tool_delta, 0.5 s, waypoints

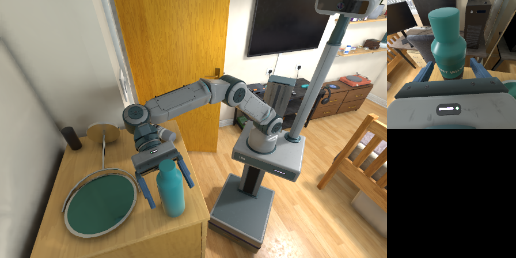R -60 409 247, 47 41 -78, -86 0 -52, 92. Camera 481, -1 64 76, 100 2 0

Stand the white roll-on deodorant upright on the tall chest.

R487476414502457488500
